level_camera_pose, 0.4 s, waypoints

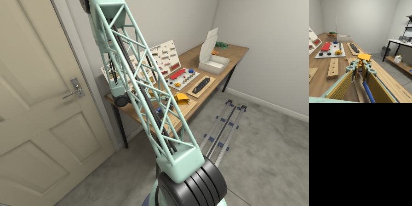R 90 570 702, 87 30 40, 42 0 -91, 12. Base. Head -49 42. Camera 659, 0 67 74, 100 0 0
R523642426587530540542500409012 B500500500 E500500

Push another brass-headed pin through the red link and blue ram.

R523645426586530540542500409000
